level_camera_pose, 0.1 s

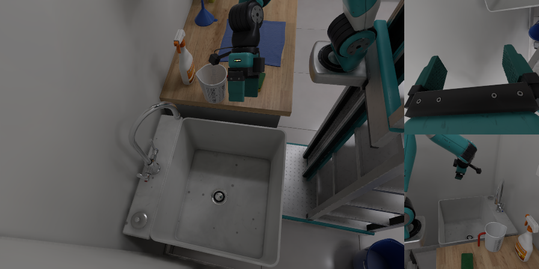R 52 534 396, -5 68 -73, 43 67 60, 94. Camera 1300, -10 88 47, 99 11 0
R513634349495568427543567560094

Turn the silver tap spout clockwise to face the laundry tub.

R502638359483574435524567570094
